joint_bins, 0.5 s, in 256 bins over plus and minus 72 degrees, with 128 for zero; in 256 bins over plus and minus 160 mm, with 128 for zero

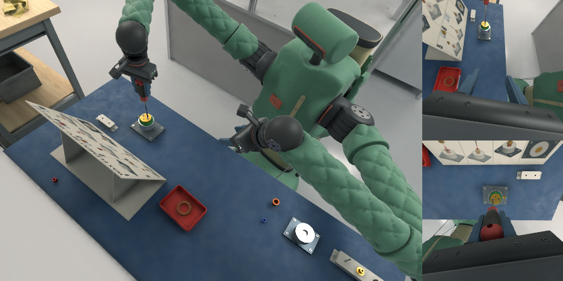R joints -35 124 56 114 121 -92 -154, 629 -317 235, 0 0 -100, 40 -92 0, 32. L joints 105 49 -72 125 -58 66 -8, 547 30 271, 1 -66 -75, -100 -1 0, 58. Torso joints 454. Base. Camera 936 283 900, -43 -36 -82, -73 68 8

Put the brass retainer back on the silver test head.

129 128 126 129 127 130 138 0 128 128 128 128 128 128 128 135 128 128 128 128
